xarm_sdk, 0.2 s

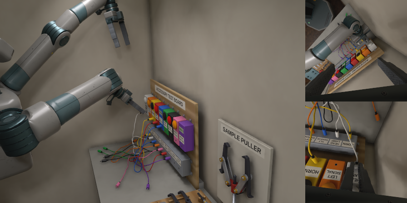R 804 110 1079, 65 -24 -72, 35 94 -1, 13. L 697 90 1486, 13 -19 -97, 82 57 0, 128. Base. Camera -49 -1100 1572, 59 76 -28, 78 -62 -6
right.set_servo_cartesian([804.0, 109.6, 1079.4, -179.4, 43.9, 160.2])
right.set_gripper_position(84)
left.set_servo_cartesian([696.6, 90.1, 1486.0, -180.0, 13.4, 125.0])
left.set_gripper_position(850)
base.move(0.0, 0.0, 0.0)

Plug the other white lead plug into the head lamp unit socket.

right.set_servo_cartesian([817.6, 104.6, 1080.0, -179.9, 44.3, 159.9])
right.set_gripper_position(0)
left.set_servo_cartesian([696.8, 90.2, 1485.7, -180.0, 13.3, 125.0])
base.move(-0.2, 0.0, 0.0)
